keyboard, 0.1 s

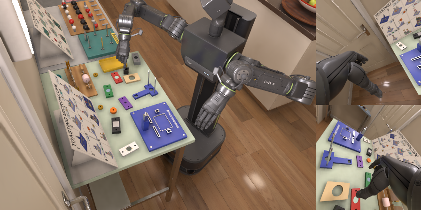R -108 897 1039, 0 100 0, -10 0 -100, 48, tips 13 -2 104, 13 81 105, 5 37 63, -8 34 56, -18 33 50. L 229 749 586, 0 100 0, 73 0 68, 81, tips 13 10 103, 18 -89 104, 3 -90 105, -11 -90 102, -24 -88 86. Base. Camera 1046, 5 76 64, 100 -6 0

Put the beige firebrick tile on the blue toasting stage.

R> d5 f12 w4 q4
